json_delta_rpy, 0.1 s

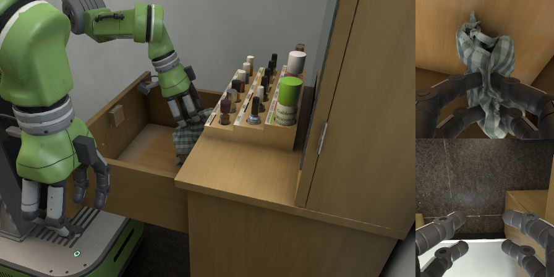R 453 -362 211, 0 0 -100, 0 100 0, 37, tips 19 -27 147, 18 27 147, -18 26 147, -18 -27 146. L 483 41 129, 37 6 -93, -24 97 -3, 3, tips 19 10 145, 18 -8 145, -18 -4 142, -18 14 146. Base. Camera 725 -613 564, -24 78 -57, 95 30 1

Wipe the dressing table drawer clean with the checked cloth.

{"left": {"position": {"x": 3.0, "y": 2.2, "z": -2.8}, "rotation": {"roll": -2.8, "pitch": -1.0, "yaw": 5.7}, "grip": 0.00}}
